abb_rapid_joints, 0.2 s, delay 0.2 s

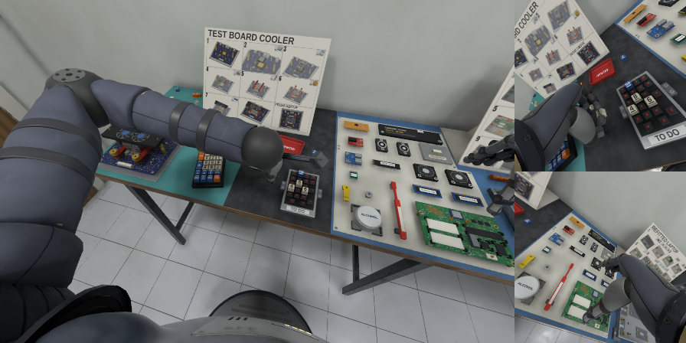R joints 82 94 -59 135 -102 82 -129, 400 -370 1038, 0 0 -100, 99 -17 0, 96, tips 15 -12 123, 21 106 124, 4 106 125, -13 107 122, -28 104 102. L joints 94 25 -100 123 52 -86 99, 459 22 907, 0 1 -100, -100 5 0, 5, tips 18 -32 106, 18 -60 108, 6 -44 64, -10 -42 57, -22 -41 52. Torso joints 631. Base. Camera 125 11 1336, 61 10 -78, 16 -99 0
T_ROB_R: MoveAbsJ [82.0,94.2,-58.8,134.8,-102.1,82.3,-129.0], vmax, fine, tool0;
T_ROB_R: g_MoveTo 96.0;
T_ROB_R: Set_thumb [14.9,-12.0,123.1];
T_ROB_R: Set_index [21.1,105.7,124.2];
T_ROB_R: Set_middle [3.9,106.3,125.3];
T_ROB_R: Set_ring [-12.5,106.7,121.6];
T_ROB_R: Set_little [-28.2,104.4,102.2];
T_ROB_L: MoveAbsJ [94.0,25.1,-99.6,123.0,51.9,-86.4,99.0], vmax, fine, tool0;
T_ROB_L: g_MoveTo 4.8;
T_ROB_L: Set_thumb [17.9,-32.4,106.4];
T_ROB_L: Set_index [18.0,-59.8,108.3];
T_ROB_L: Set_middle [6.4,-44.5,64.5];
T_ROB_L: Set_ring [-10.4,-41.9,57.1];
T_ROB_L: Set_little [-21.8,-41.3,52.1];
Set_torso [631.0];
Set_base [0.0,0.0,0.0];

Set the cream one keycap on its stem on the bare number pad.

T_ROB_R: MoveAbsJ [82.5,94.0,-58.6,134.7,-101.6,83.0,-129.1], vmax, fine, tool0;
T_ROB_L: MoveAbsJ [92.1,15.9,-100.6,122.5,49.9,-88.5,103.6], vmax, fine, tool0;
T_ROB_L: g_MoveTo 0.0;
T_ROB_L: Set_thumb [17.4,-34.4,104.8];
T_ROB_L: Set_index [18.5,-55.0,106.0];
T_ROB_L: Set_middle [6.5,-44.6,64.5];
T_ROB_L: Set_ring [-10.6,-42.1,56.8];
T_ROB_L: Set_little [-21.1,-40.4,52.7];
Set_torso [627.4];
